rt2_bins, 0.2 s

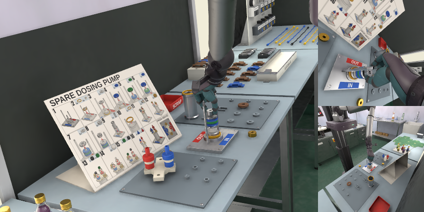R 488 2 915, -11 -29 -95, 93 -36 0, 12, tips 15 27 124, 15 64 125, 7 45 63, -10 43 56, -22 42 51. Base. Camera -12 1119 1369, 50 -80 -32, -86 -49 -13

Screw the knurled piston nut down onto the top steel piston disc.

0 127 127 128 130 127 150 225 127 117 130 127 135 129 128 128 128 128 128 128 128 128 128 128 128 128
